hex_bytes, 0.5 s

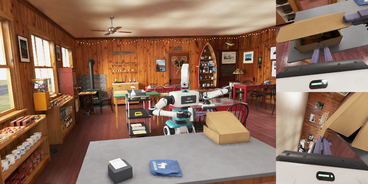R 648 469 1746, 99 0 13, 2 98 -18, 6. L 745 539 1802, 2 64 -77, -100 0 -2, 16. Base. Camera 672, 0 13 99, 100 4 0

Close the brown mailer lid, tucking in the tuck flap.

8148A37F67FE8034CEF55800800800800800800E08800800800
